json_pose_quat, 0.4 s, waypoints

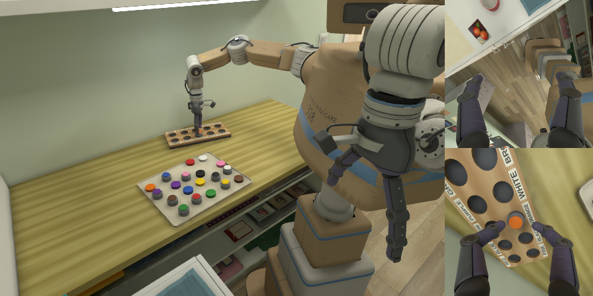R 394 -572 63, 0 0 -100, 27 96 0, 47, tips 0 -32 146, 0 31 147. L 225 341 370, 0 0 -100, 0 -100 0, 126, tips 0 75 146, 0 -74 147. Base. Camera 465 595 661, -13 -84 -52, -98 17 -3
{"right": {"position": [0.394, -0.572, 0.063], "rotation": [0.002, 0.135, 0.991, 0.001], "gripper": 0.047, "thumb": [0.000, -0.032, 0.146], "index": [0.000, 0.031, 0.147]}, "left": {"position": [0.225, 0.341, 0.370], "rotation": [0.000, -1.000, 0.000, 0.001], "gripper": 0.126, "thumb": [0.000, 0.075, 0.146], "index": [0.000, -0.074, 0.147]}, "base": [0.000, 0.000, 0.000]}

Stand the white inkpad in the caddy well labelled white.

{"right": {"position": [0.355, -0.432, 0.095], "rotation": [0.000, 0.120, 0.993, 0.002], "index": [0.000, 0.032, 0.147]}, "left": {"rotation": [0.000, -1.000, 0.000, 0.000]}}
